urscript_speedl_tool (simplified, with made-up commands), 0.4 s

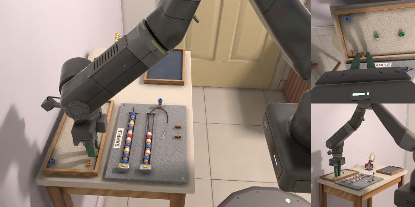R -165 610 521, -1 100 0, 5 0 100, 18. Base. Camera 637, 0 66 75, 100 0 0

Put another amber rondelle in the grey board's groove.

speedl(in_tool([0.000, -0.001, 0.026, 0.00, 0.00, 0.00]), a=5)
rq_move(212)
set_base([0.000, 0.000, 0.000])
